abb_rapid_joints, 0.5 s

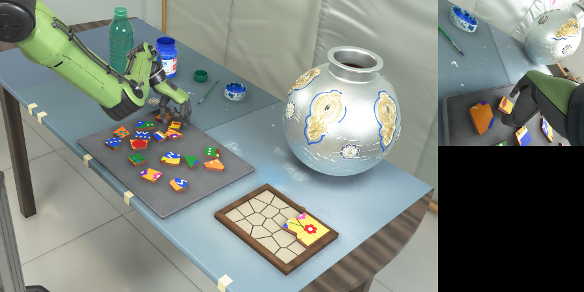R joints 12 38 74 -101 92, 382 -543 30, -15 3 -99, -31 -95 2, 28, tips 15 17 125, 15 77 125, 6 44 75, -10 40 66. Torso joints 715. Base. Camera -992 -356 932, 79 -19 -58, -18 -98 8
MoveAbsJ [12.0,38.0,73.6,-101.2,91.7], vmax, fine, tool0;
g_MoveTo 28.2;
Set_thumb [14.7,17.1,124.5];
Set_index [15.1,76.7,125.4];
Set_middle [6.1,43.7,74.6];
Set_ring [-10.0,40.1,65.9];
Set_torso [715.0];
Set_base [0.0,0.0,0.0];

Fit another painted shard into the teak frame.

MoveAbsJ [12.0,37.4,72.2,-99.8,92.0], vmax, fine, tool0;
Set_thumb [14.8,17.0,124.6];
Set_index [15.0,76.9,125.5];
Set_middle [6.0,44.0,74.6];
Set_ring [-10.0,40.1,66.0];
